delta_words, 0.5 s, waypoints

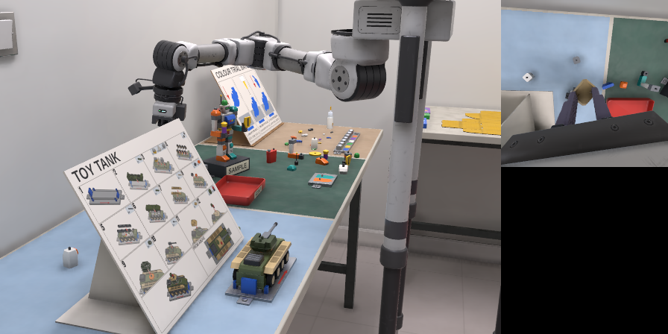R -209 356 1370, -12 99 6, 4 -6 100, 28. Base. Camera 520, 0 28 96, 100 -1 0

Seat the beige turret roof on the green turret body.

R right 105 up 31 near 53 tipnear 1 ccw 38 tipright 5 close 4
